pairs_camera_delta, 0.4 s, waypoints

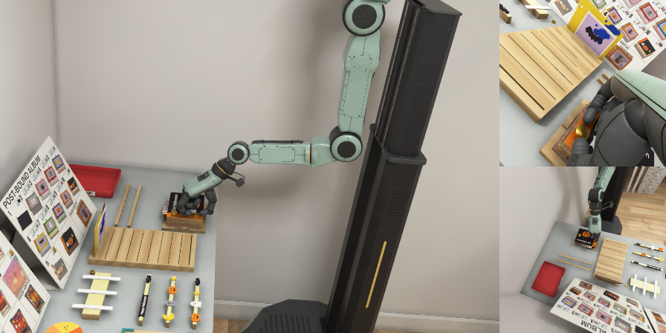R -182 165 1868, -15 88 44, -96 -2 -30, 13, tips 22 34 129, 23 79 130, 8 52 89, -13 48 80. Base. Camera 1071, 12 -88 -46

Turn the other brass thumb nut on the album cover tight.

position x=-2 y=+0 z=-1 rotation rx=+3.2 ry=-24.8 rz=-12.9 thumb thumb_x=+0 thumb_y=+0 thumb_z=+0 index index_x=+0 index_y=-1 index_z=+0 middle middle_x=+0 middle_y=+0 middle_z=+0 ring ring_x=+0 ring_y=+0 ring_z=+0 | base forward=+0 left=+0 turn_left=+0.0
